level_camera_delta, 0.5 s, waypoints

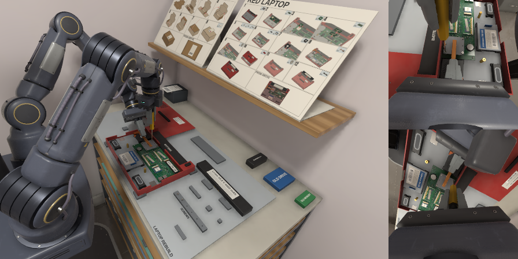R -135 481 770, 0 100 0, 36 0 93, 16. L -176 571 789, 42 70 -58, -81 0 -59, 0. Base. Camera 620, 5 55 83, 100 -10 0

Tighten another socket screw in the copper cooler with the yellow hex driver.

R502502501500634500484 L500503500500500500500 B500500500
